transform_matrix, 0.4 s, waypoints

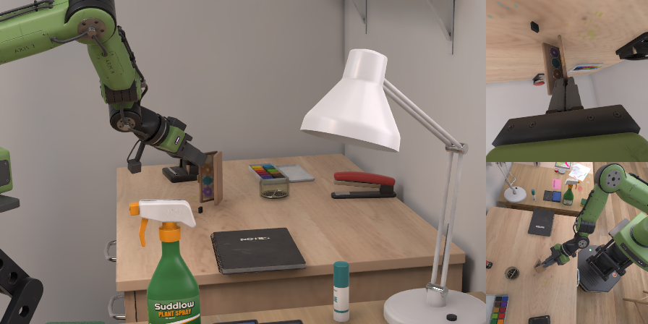R 516 -228 114, 79 -19 -58, 25 97 2, 6. Camera -833 -1363 518, 78 58 -23, 59 -80 -3
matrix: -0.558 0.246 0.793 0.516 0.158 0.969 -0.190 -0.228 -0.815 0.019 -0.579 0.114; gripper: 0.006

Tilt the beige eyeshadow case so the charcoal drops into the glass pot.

matrix: -0.558 0.229 0.798 0.514 0.133 0.973 -0.187 -0.226 -0.819 0.001 -0.573 0.114; gripper: 0.000
